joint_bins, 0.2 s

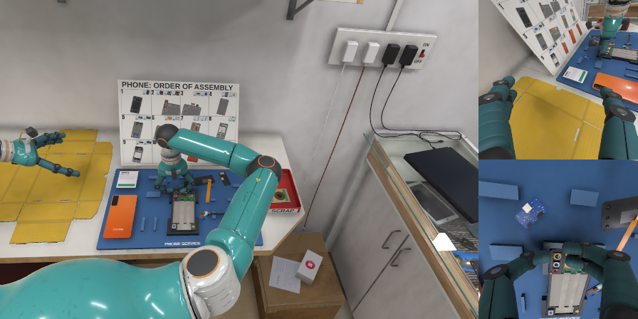R joints 103 61 -71 98 89 -93 146, 531 -190 19, 1 -8 -100, 6 -99 8, 17, tips 0 -19 129, 12 13 129, -12 17 130. L joints 90 84 -60 110 -65 32 -125, 580 127 155, 43 -75 -50, -90 -40 -18, 126, tips 0 75 145, 12 -74 147, -12 -74 147. Torso joints 404. Base. Camera -247 -166 849, 73 -21 -65, -19 -98 11

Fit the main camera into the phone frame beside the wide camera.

128 128 128 128 128 128 128 37 128 128 128 128 129 128 128 128 128 128 128 128 128 128 128 128 255 128 128 128 128 128 128 128 128 128 128 128 128 128
